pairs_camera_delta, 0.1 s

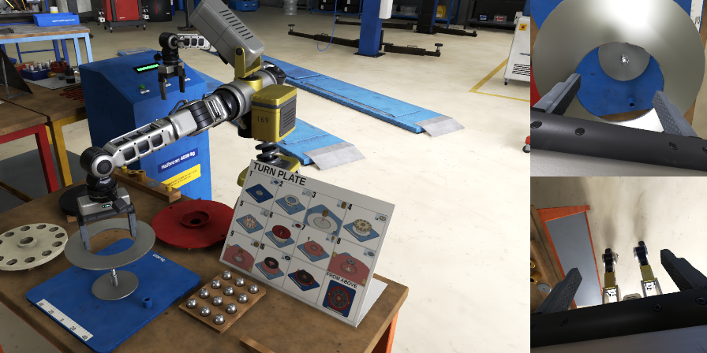R -376 -342 1858, -1 89 45, 46 -39 80, 110. L -383 153 1124, -2 89 46, -87 22 -45, 100. Base. Camera 793, 1 -89 -45

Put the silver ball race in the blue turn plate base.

R: position x=+0 y=+0 z=+1 | L: position x=-2 y=+43 z=+11 rotation rx=-0.2 ry=+0.0 rz=-0.1 grip=+10 | base forward=+0 left=+0 turn_left=+0.0
